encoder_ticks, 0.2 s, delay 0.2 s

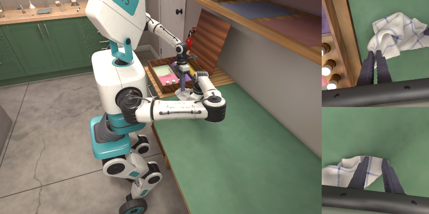R joints 96 29 -101 102 -87 81 -50, 437 -94 22, 0 0 -100, -84 -55 0, 32. L joints 119 34 -123 106 117 -60 57, 438 106 74, -1 -20 -98, -2 -98 20, 7. Torso joints 278. Base. Camera -36 -818 812, 25 71 -66, 94 -34 -1
3138,2373,897,3212,1060,2966,1476,32,3406,2430,651,3253,3383,1367,2698,7,278,0,0,2048

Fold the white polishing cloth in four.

3133,2372,894,3212,1055,2962,1476,32,3406,2430,651,3253,3383,1367,2698,5,278,0,0,2048
